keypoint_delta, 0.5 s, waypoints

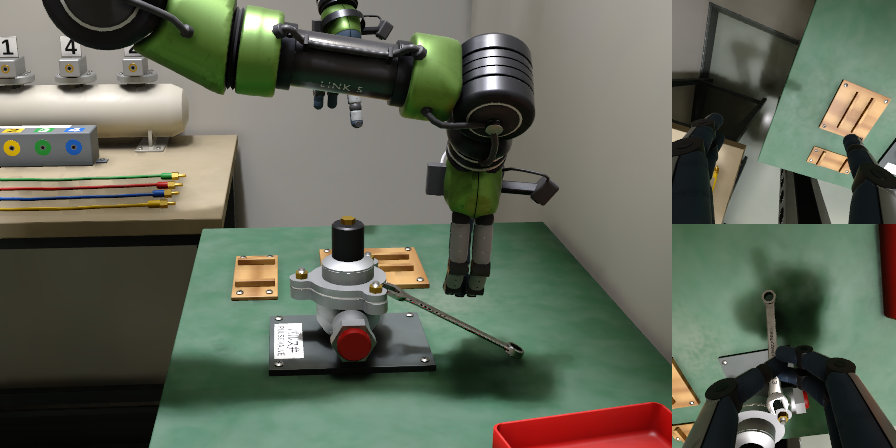R 131 363 873, -5 100 0, -3 0 -100, 0, tips 0 -5 141, 12 0 140, -12 -1 139. L 6 264 1347, 0 100 0, 32 0 -95, 126, tips 0 75 145, 12 -73 147, -12 -74 147. Base. Camera 457, 0 32 95, 100 0 0

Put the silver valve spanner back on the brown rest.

R499500493502501504499501495t500496503i500508505m500507505 L501500500t500500500i500500500m500500500 B500500500
